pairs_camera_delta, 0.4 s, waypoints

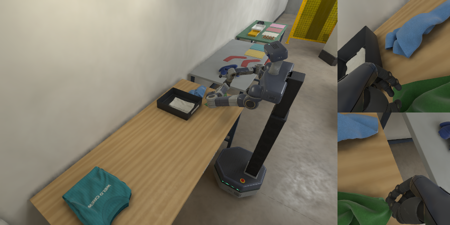R 592 -227 1971, 1 94 35, -1 -35 94, 0, tips 21 56 118, 26 61 127, 5 39 117, -10 43 56, -22 42 51. L 421 -119 1908, -2 76 64, 85 35 -39, 14, tips 14 -32 123, 26 -62 127, 4 -59 126, -10 -40 65, -21 -39 59. Base. Camera 1987, 0 -77 -64

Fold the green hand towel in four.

R: position x=+0 y=+1 z=+0 rotation rx=-0.3 ry=-0.2 rz=+0.5 thumb thumb_x=-1 thumb_y=+20 thumb_z=-13 index index_x=-7 index_y=-26 index_z=-12 middle middle_x=+0 middle_y=-1 middle_z=-2 ring ring_x=-1 ring_y=+0 ring_z=+0 little little_x=+1 little_y=-1 little_z=+1 | L: position x=+0 y=+5 z=+7 rotation rx=+0.1 ry=+2.0 rz=+1.4 grip=+24 thumb thumb_x=+1 thumb_y=+14 thumb_z=+1 index index_x=-2 index_y=-12 index_z=-1 middle middle_x=+1 middle_y=-15 middle_z=+1 ring ring_x=+0 ring_y=+0 ring_z=+2 little little_x=+0 little_y=+0 little_z=+0 | base forward=-1 left=+0 turn_left=+0.0
